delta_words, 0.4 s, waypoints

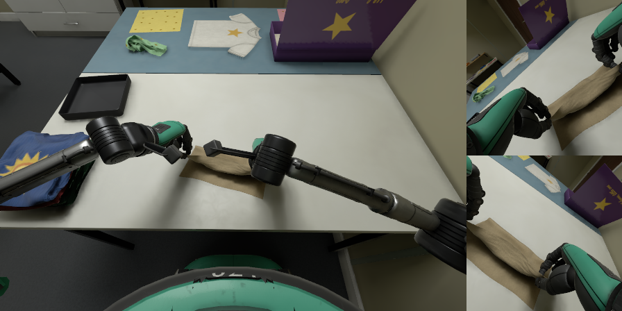R 60 458 250, -4 100 -6, 21 7 98, 13, tips 16 33 126, 20 45 119, 4 77 126, -13 76 122, -27 78 109. L -132 451 298, 11 99 3, -36 7 -93, 2, tips 16 -40 124, 21 -52 124, 4 -62 125, -13 -63 122, -27 -65 109. Base. Head 0 51. Camera 1298, 0 84 54, 100 0 0

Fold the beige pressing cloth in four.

R right 1 up 16 away 5 tipaway 4 tipright 1 close 13t501506499i500497498m499501500r500499500l500500500 L left 5 up 20 away 6 tipaway 0 close 2t500495499i499505498m500500500r500500500l500500500 B500500500 E500500
